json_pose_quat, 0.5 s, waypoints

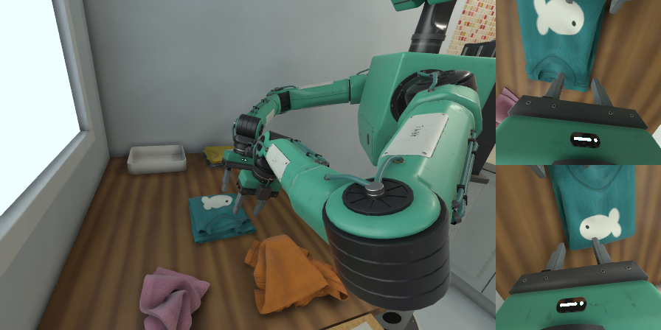R 521 166 833, 11 26 -96, 80 55 24, 54. L 449 270 833, 28 1 -96, -81 -54 -24, 54. Base. Camera 334 818 1227, 20 -89 -41, -96 -25 8
{"right": {"position": [0.521, 0.166, 0.833], "rotation": [0.013, -0.453, -0.880, -0.141], "gripper": 0.054}, "left": {"position": [0.449, 0.270, 0.833], "rotation": [0.071, -0.870, 0.473, -0.123], "gripper": 0.054}, "base": [0.000, 0.000, 0.000]}

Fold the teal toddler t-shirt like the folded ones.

{"right": {"position": [0.524, 0.170, 0.798], "rotation": [0.009, -0.452, -0.881, -0.141]}, "left": {"position": [0.455, 0.268, 0.799], "rotation": [0.073, -0.870, 0.470, -0.127]}}
